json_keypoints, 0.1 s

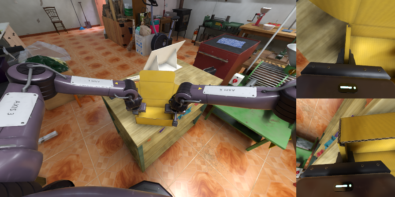R 564 -80 48, 42 1 -91, -5 100 -1, 9. L 552 140 39, 40 2 -92, 5 -100 1, 9. Base. Head 9 46. Camera 136 13 606, 69 10 -72, 15 -99 0
{"right": {"points": [513.9, -80.8, 156.6, 565.0, -93.9, 47.9, 563.6, -65.2, 47.6]}, "left": {"points": [503.8, 138.1, 148.5, 552.9, 125.5, 38.8, 551.4, 154.5, 38.6]}, "base": [0.0, 0.0, 0.000], "head": [0.150, 0.800]}

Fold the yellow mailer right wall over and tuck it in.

{"right": {"points": [515.0, -81.0, 158.4, 564.1, -90.5, 48.7, 562.9, -66.3, 48.7]}, "left": {"points": [501.8, 137.3, 147.3, 552.5, 129.7, 38.4, 551.7, 149.7, 38.4]}, "base": [-4.7, 55.3, -0.093]}
